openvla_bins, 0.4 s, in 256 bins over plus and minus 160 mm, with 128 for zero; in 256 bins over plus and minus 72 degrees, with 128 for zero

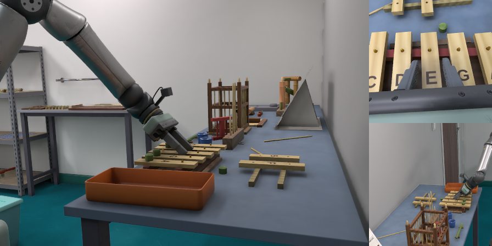R 3 74 940, 71 69 -16, -34 14 -93, 41. Camera 1072, -3 -99 -14

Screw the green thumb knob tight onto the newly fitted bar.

128 113 125 129 128 129 96
